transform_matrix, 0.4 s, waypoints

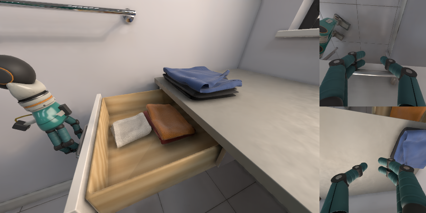R 432 -193 1015, 23 -2 -97, 71 69 15, 24, tips 0 -21 145, 12 20 146, -12 20 146. L 359 351 693, 10 -19 -98, 81 58 -3, 35, tips 0 26 146, 12 -25 147, -12 -26 147. Base. Head 14 32. Camera 189 23 981, 83 21 -52, 25 -97 0
right matrix: -0.669 0.708 0.226 0.432 0.724 0.689 -0.017 -0.193 -0.168 0.152 -0.974 1.015; gripper: 0.024; thumb: 0.000 -0.021 0.145; index: 0.012 0.020 0.146; middle: -0.012 0.020 0.146
left matrix: -0.572 0.815 0.096 0.359 0.793 0.579 -0.191 0.351 -0.211 -0.033 -0.977 0.693; gripper: 0.035; thumb: 0.000 0.026 0.146; index: 0.012 -0.025 0.147; middle: -0.012 -0.026 0.147
base: 0.000 0.000 0.000
head: 0.250 0.550

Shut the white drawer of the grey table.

right matrix: -0.669 0.708 0.226 0.433 0.725 0.689 -0.017 -0.194 -0.167 0.152 -0.974 1.015; index: 0.012 0.021 0.146
left matrix: -0.575 0.810 0.113 0.384 0.784 0.585 -0.205 0.316 -0.233 -0.029 -0.972 0.694; gripper: 0.034; middle: -0.012 -0.025 0.147
head: 0.252 0.549
